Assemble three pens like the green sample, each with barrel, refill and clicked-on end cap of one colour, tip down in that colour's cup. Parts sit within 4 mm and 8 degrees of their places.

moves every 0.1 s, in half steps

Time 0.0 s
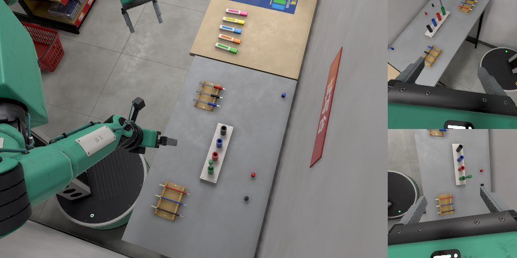C566 R461728342537590525592469475110e421605274 L443742464527567431405529491110e341715534

R498498499 L498498499
B501502497
B505509489
B510518477
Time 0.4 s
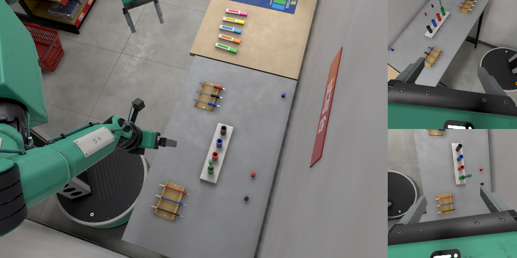C566 R461728341537590524591469473110e420605275 L445742463526567431405529493110e344715535

B516526466
B521534456
B526541446
B529547438
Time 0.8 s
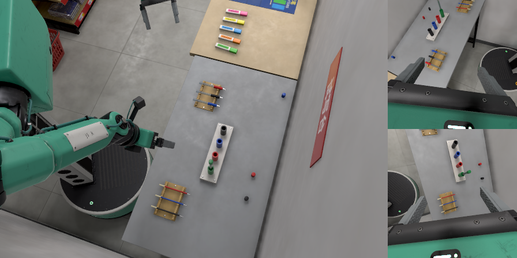C566 R460728342540590519587469462110e412605281 L459742465518567428404529504110e367715548

B533552431
B536555426
B538558422
R500500500 B538559421
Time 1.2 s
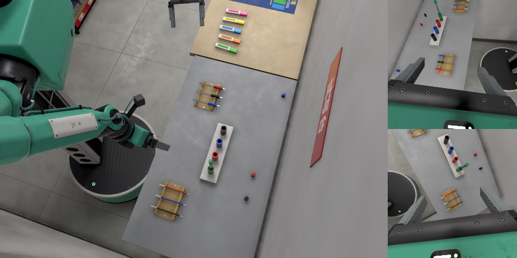C566 R458728343543590509576469443110e398605293 L486742463500567426408529527110e411715563

B539559421
B538557423
B536555426
B532551431
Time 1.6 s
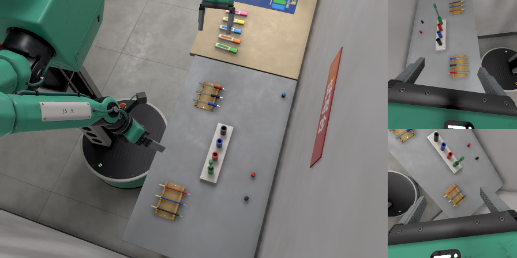C566 R456728344544590499561469427110e386605308 L510742455483567428416529546110e459715569

B529546439
B525540448
B520533457
B515524467
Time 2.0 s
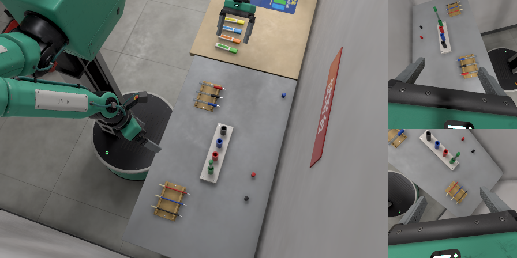C566 R455728345544590494551469420110e379605321 L523742447474567431423529557110e494715567

B509516479
B504507491
hold
hold
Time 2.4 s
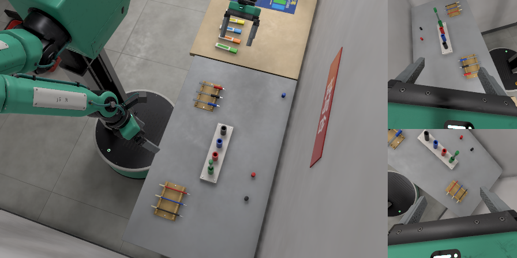C566 R454727345544590492548469418110e378605324 L526742444471567432426529560110e502715565

hold
hold
hold
hold
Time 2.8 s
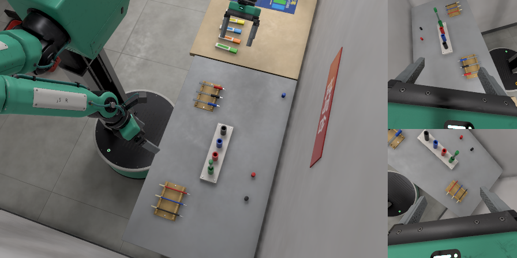C566 R455728345543590492548469418110e379605324 L527742444471567432425529560110e502715565

hold
hold
hold
hold
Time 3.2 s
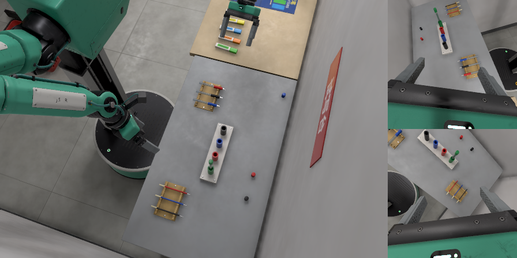C566 R454728345543590492548469418110e379605324 L526742444472567432425529560110e502715565

B500503500
B499514501
B497525501
B497528501
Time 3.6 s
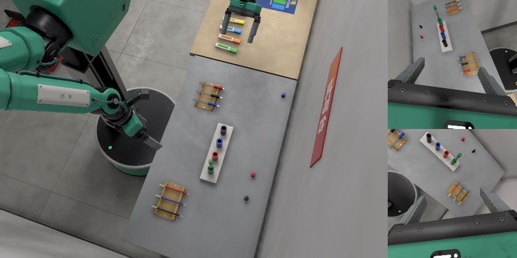C566 R457728350544590493548470418110e381605329 L528742450472568432425529560110e503715571

B498519501
hold
hold
hold
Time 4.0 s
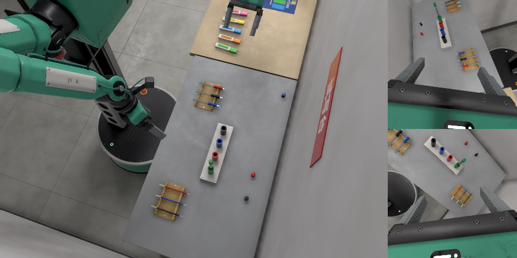C566 R458728355543590492548469418110e382605333 L530742455472567431425529560110e505715575

hold
hold
hold
hold
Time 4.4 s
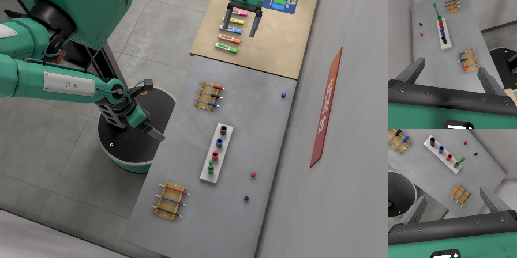C566 R458727355543590492548469418110e382605333 L530742455472567431425529560110e505715575

hold
hold
hold
R493502493501502498460e492512487 L491502499502506497460
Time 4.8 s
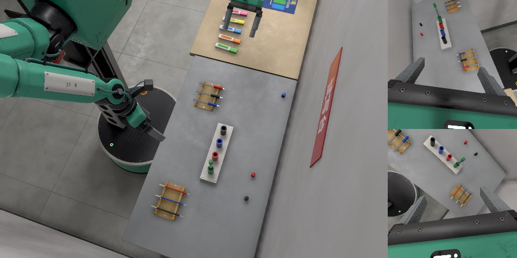C566 R458728354543590492548469418110e383605333 L530742454472567432425529560110e505715575

R491508489502502497460e476528471 L486508502505516493460
R483520476503506495460e457550453 L480520498505528489460
R472534463505508493460e442570443 L476532493508540486500
R460552453508512491463e423590436 L470544491509556484500
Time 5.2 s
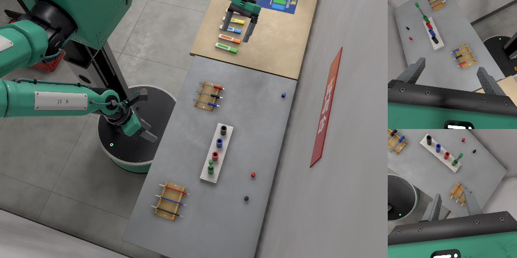C566 R454733349547588493543470415036e373615325 L526748454463573443444532577096e507717571

R451566449512516489500 L465548490511568481460
R444582454517522490500 L461550493511576481460
R443590463520528489500 L462548495510580482467
R451596473522536489500 L464546499509580484500
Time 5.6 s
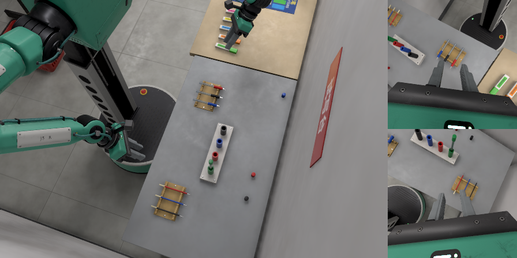C566 R445748340552585496529478407030e353640314 L519757452450581469490531595034e514722556

R463600476524542487500 L467544502507580483500
R477606474523548484500 L471542504509582484500
R489608470521550483500 L475540504509582484500e528496425
R501610467517548483500 L479538502509580484500e539464430
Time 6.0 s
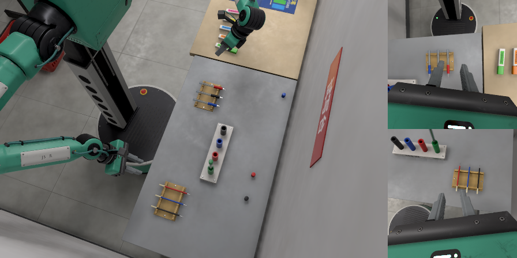C566 R440773332560579490490495401030e340668311 L513767452453588508555522581034e519723541

R510610465509544480500 L482536502509580484500e544444430
R517606473502534477500 L486534502510580482500e541438426
R520600482497524476500 L489532502511580484500e537440423
R521584495493514478500 L492532504513580482500e527454423
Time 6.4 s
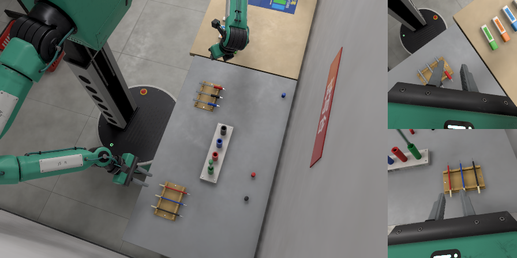C566 R444796327569569478468501405030e339696313 L510775452477590536592509537034e528711526

R520564507492506480500 L496532502511578481500e520456422
R516542511493502485500 L499532502511578481500e513464426
R511524512496500492500 L500532500511580481500e505478433
R504510508 L500532497511580481500e500494441
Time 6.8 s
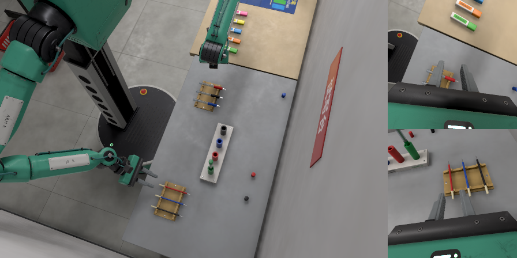C566 R448804329574562474467500406030e337713319 L510782452514587547598494480034e531704511

R500502503 L501532496511580481500e499494446
L500532493510580482500e498490447
R499496502 L499530492511580484500
L495530489512580486500
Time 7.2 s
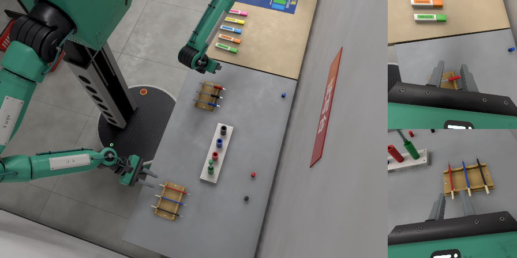C566 R448805328574562474467500406030e337713319 L510789450550580534569488429034e530703500

L489532488511580488500e492504465
L483534486511580488500
L479536485511580491500
L474536482513578492500e494518488
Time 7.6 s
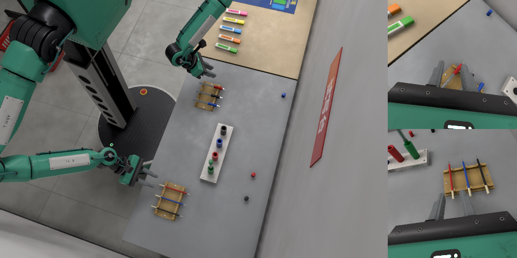C566 R448804328574562474467500406030e337713319 L507797446567574506517492402034e529703492

L471534482512574494500e492540519
L470530487509564494500e493546534
L475522490506552495500e493538534
L482516495506534495500e496528527
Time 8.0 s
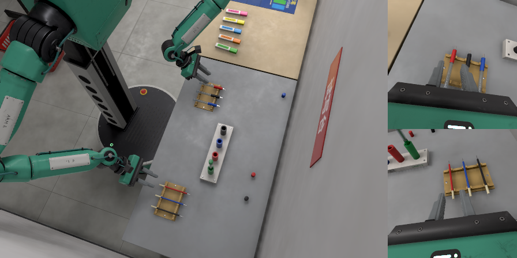C566 R448804329574562474467500406030e337713319 L502802443568571483477499403034e527711497

L485510497502522497500e497516515
Le500506507
L497500500500504500500
hold
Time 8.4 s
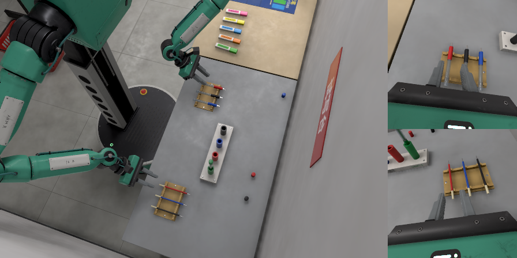C566 R448805328574562474467500406030e337713319 L500804442567571477467501406034e527713499

hold
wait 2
R499496504 L498498506
hold
hold
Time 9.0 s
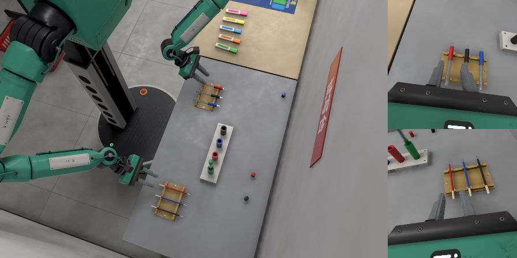C566 R448804329574562474467500406030e337713319 L500803443567571477467500406034e527713499

hold
L502504504e498508510
L505514503e495520521
L510526502e491532530
L514534500498500499500e488538535
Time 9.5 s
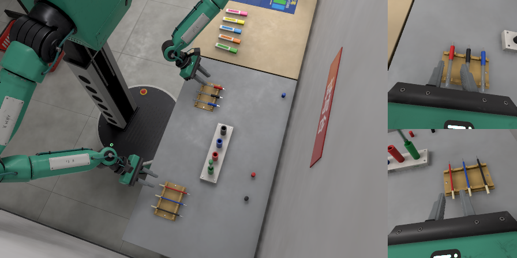C566 R448804329574562474467500406030e337713319 L501806443567571477467501406034e526717503

L516540501e484542537
L513540502e480542535
L510534502e483536527
L506526502e486528520
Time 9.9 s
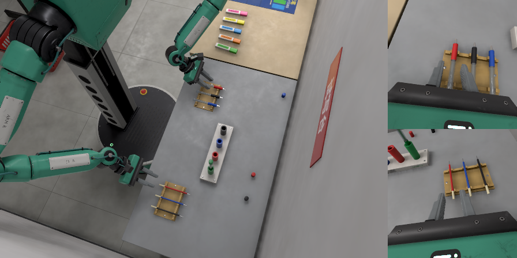C566 R448804329574562474467500406030e337713319 L504815443567570477467500405034e522725510

L503518500e489522516
L503510500e490516515
L500504503
hold
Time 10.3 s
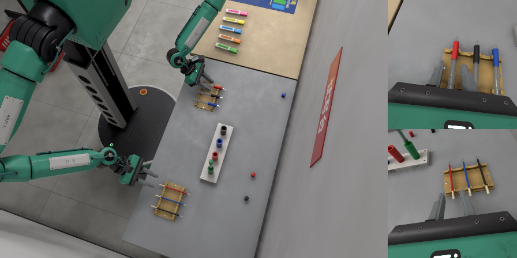C566 R448804329574562474467500406030e337713319 L505818443567571477467500406034e520729513

hold
L499498502500498500500
hold
hold
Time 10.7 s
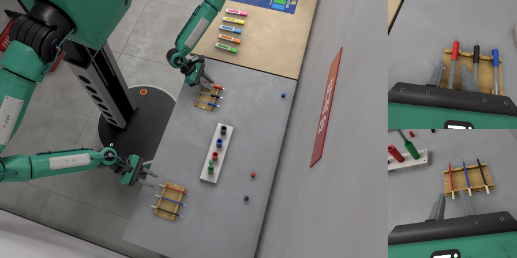C566 R448804329574562474467500406030e337713319 L505818442567571477468500405034e520729513

L499500504500500500466
hold
hold
L499498502
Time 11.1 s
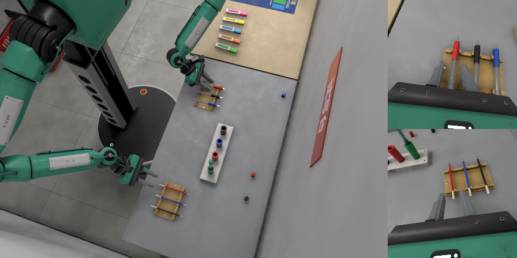C566 R448804329574562474467500406030e337713319 L505818443567571478468500405034e520729513

hold
hold
L501500506500500500500
hold
